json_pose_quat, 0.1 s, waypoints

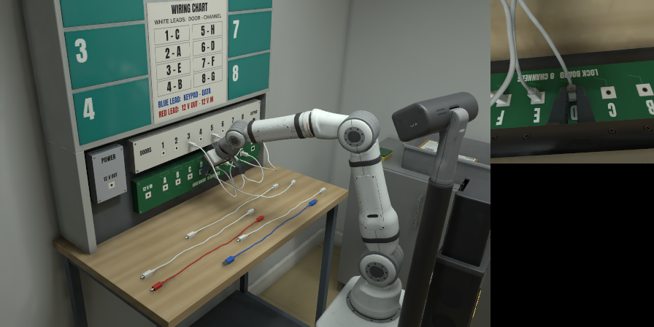R 676 60 118, 65 -5 -76, 7 100 0, 11. Base. Camera -236 1134 774, 52 -75 -41, -81 -58 2
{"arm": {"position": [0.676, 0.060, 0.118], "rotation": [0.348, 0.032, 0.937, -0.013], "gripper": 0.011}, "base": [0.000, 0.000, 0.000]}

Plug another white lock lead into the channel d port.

{"arm": {"position": [0.678, 0.060, 0.118], "rotation": [0.356, 0.031, 0.934, -0.017], "gripper": 0.028}}
